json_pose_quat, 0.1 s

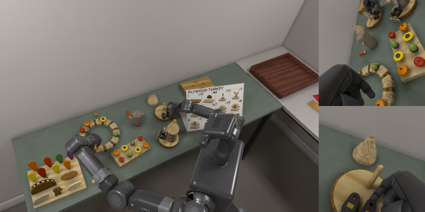R 343 -489 45, 21 15 -97, 60 -80 1, 25, tips 15 19 125, 15 74 125, 6 44 68, -10 41 60, -21 41 55. L 597 13 188, 17 -4 -98, 23 97 0, 18, tips 15 -24 124, 15 -70 125, 6 -44 74, -10 -40 66, -22 -39 60. Base. Camera 101 588 1374, 18 -63 -75, -93 -36 7
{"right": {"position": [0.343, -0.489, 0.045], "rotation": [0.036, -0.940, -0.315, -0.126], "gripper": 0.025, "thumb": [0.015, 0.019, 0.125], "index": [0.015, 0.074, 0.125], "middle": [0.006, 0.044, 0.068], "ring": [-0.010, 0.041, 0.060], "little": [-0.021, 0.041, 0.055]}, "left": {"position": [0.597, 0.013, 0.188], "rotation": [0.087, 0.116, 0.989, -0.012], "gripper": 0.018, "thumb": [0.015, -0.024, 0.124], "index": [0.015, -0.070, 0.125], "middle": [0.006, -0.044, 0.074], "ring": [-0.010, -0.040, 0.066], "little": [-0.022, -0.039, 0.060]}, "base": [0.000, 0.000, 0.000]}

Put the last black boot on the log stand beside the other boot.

{"right": {"position": [0.343, -0.490, 0.040], "gripper": 0.010, "thumb": [0.016, 0.024, 0.123], "index": [0.015, 0.069, 0.124], "little": [-0.021, 0.040, 0.054]}, "left": {"position": [0.597, 0.013, 0.187], "gripper": 0.017, "thumb": [0.015, -0.023, 0.124], "index": [0.015, -0.069, 0.125], "ring": [-0.010, -0.041, 0.065], "little": [-0.021, -0.039, 0.060]}}
